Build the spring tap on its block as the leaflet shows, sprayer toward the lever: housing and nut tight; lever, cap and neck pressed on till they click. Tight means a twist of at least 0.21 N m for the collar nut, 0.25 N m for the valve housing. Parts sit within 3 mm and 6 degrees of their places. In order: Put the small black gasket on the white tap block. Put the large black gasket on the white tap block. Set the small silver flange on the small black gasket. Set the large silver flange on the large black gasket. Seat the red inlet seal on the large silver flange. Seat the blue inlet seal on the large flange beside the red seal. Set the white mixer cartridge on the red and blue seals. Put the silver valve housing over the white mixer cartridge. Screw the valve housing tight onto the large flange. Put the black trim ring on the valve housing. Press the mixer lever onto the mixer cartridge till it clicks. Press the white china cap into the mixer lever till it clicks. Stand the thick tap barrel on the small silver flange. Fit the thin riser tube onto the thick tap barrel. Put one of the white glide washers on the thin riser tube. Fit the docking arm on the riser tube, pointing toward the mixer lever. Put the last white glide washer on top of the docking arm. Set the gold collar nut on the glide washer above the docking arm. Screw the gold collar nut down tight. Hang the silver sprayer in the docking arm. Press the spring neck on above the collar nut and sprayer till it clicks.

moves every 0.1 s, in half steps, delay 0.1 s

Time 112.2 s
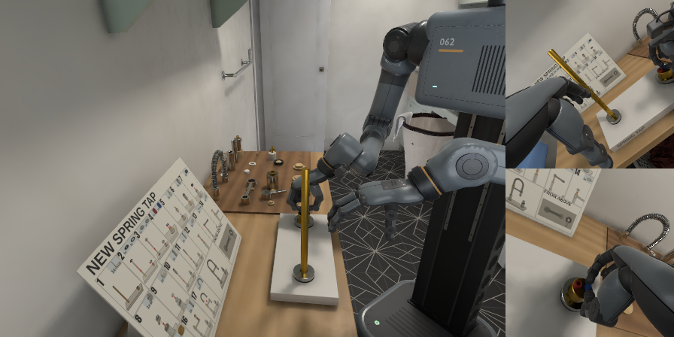C525 R533627439496599484405501532003t517531607i525557609m506544568r487541561e609588514 L552597376475597506594526479096t517513622i529394623m506393625r482393621e673568349

R500498500500494500500
hold
R500500500500496500500
R500500500500494500500
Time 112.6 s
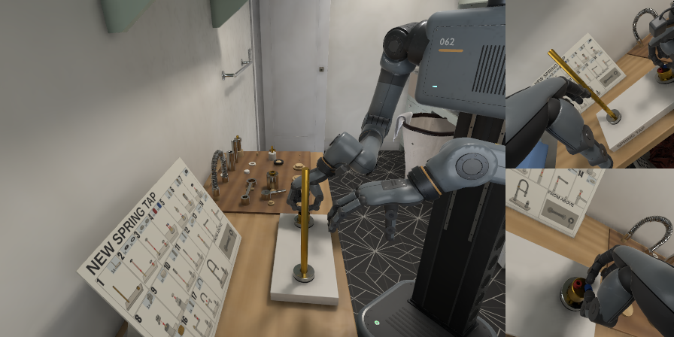C525 R533627439496599484404501529004t517531608i525557609m506544568r487541561e609588515 L552597376475597506594526479096t517513622i529394623m506393625r482393621e673568349

hold
R498500500500496500500
R500500500500494500500
hold
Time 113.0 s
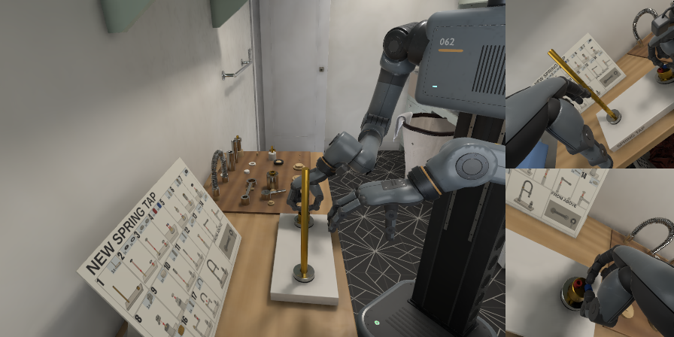C525 R532627439497599484403501525004t517531608i525557609m506544568r487541561e608588516 L552597376475597506594526479096t517513622i529394623m506393625r482393621e673568349

R500500500498496500500
R500500500498494500500
R500498500500496500500
R500498500500496500500
